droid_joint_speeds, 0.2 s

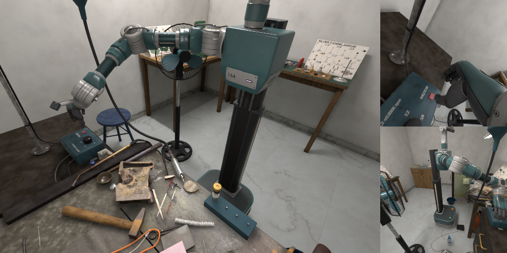R joints 88 56 -115 76 -127 80 -61, 571 -491 872, 1 -12 -99, 8 -99 12, 43, tips 15 18 124, 20 76 125, 4 76 125, -12 76 121, -28 79 109. Torso joints 712. Base. Camera 765 335 1371, -62 -53 -58, -68 74 5

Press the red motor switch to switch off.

[-0.22, -0.25, 0.05, -0.52, 0.20, 0.10, 0.21, 0.55, 0.000, 0.000, 0.000, 0.000, 0.000, 0.000, 0.000, 0.000, 0.000, 0.000, 0.000, 0.000, 0.000, 0.000, 0.000, 0.000, 0.000, 0.000, 0.00]
